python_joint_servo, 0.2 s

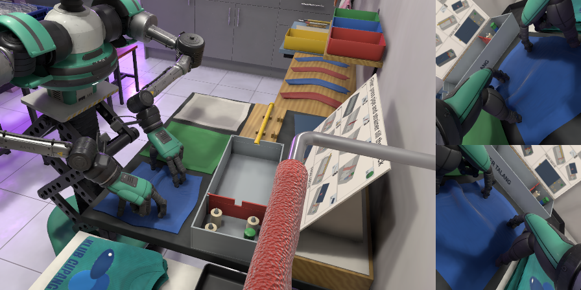R joints 75 82 -84 112 78 -38 5, 485 -304 17, 0 1 -100, 89 46 0, 87, tips 14 -5 125, 24 96 126, 6 98 125, -10 40 65, -21 40 58. L joints 86 5 -97 94 40 -77 85, 460 -147 16, 0 0 -100, -97 23 0, 91, tips 14 6 124, 24 -100 125, 6 -99 125, -10 -40 66, -22 -39 60. Torso joints 226. Base. Camera 909 -796 664, -33 75 -57, 90 43 4
right.servo_j([1.314, 1.439, -1.474, 1.963, 1.353, -0.664, 0.095])
right.gripper.move(0.087)
right.move_thumb(0.014, -0.005, 0.125)
right.move_index(0.024, 0.096, 0.126)
right.move_middle(0.006, 0.098, 0.125)
right.move_ring(-0.010, 0.040, 0.065)
right.move_little(-0.021, 0.040, 0.058)
left.servo_j([1.500, 0.086, -1.693, 1.645, 0.692, -1.343, 1.475])
left.gripper.move(0.091)
left.move_thumb(0.014, 0.006, 0.124)
left.move_index(0.024, -0.100, 0.125)
left.move_middle(0.006, -0.099, 0.125)
left.move_ring(-0.010, -0.040, 0.066)
left.move_little(-0.022, -0.039, 0.060)
torso.move(0.226)
base.move(0.000, 0.000, 0.000)

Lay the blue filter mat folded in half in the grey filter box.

right.servo_j([1.311, 1.434, -1.478, 1.955, 1.356, -0.660, 0.090])
right.gripper.move(0.049)
right.move_thumb(0.015, 0.025, 0.127)
right.move_index(0.023, 0.083, 0.127)
right.move_middle(0.006, 0.083, 0.125)
right.move_ring(-0.010, 0.040, 0.062)
right.move_little(-0.020, 0.039, 0.056)
left.servo_j([1.497, 0.084, -1.695, 1.636, 0.695, -1.338, 1.471])
left.gripper.move(0.081)
left.move_thumb(0.015, -0.001, 0.124)
left.move_index(0.024, -0.095, 0.125)
left.move_middle(0.006, -0.093, 0.125)
left.move_little(-0.021, -0.039, 0.060)
